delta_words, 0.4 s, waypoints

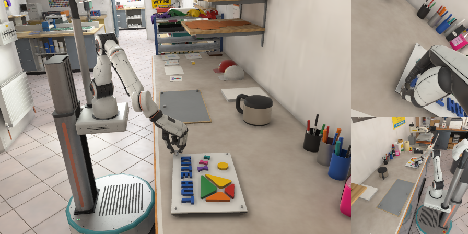R -23 703 1126, 0 100 0, 100 0 -1, 6, tips 23 47 176, 22 86 179, 10 63 93, -15 60 83, -31 59 75. Base. Camera 764, -2 43 90, 100 4 0

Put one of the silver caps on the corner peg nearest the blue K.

R away 2 close 6t499505499i500494498m500500500r500499500l501500500 B500500500
